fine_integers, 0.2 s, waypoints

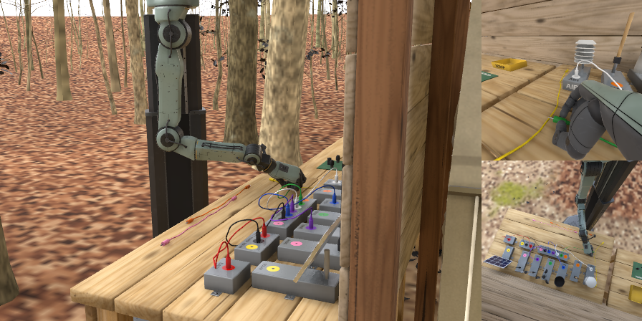R 89 478 11, -47 33 -82, 47 88 8, 0, tips 23 41 128, 25 68 130, 8 53 85, -13 49 76. Base. Camera 2149 -120 625, -96 17 -23, 18 98 -2
8901,47806,1075,-5815,-24866,-2982,24,2270,4080,12819,2515,6777,13049,818,5253,8547,-1344,4851,7589,0,0,0

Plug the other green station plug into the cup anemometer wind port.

8881,47764,2467,-5807,-24863,-2969,10,2267,4424,12675,2530,6327,12797,818,5247,8140,-1345,4852,7342,-10,0,-1
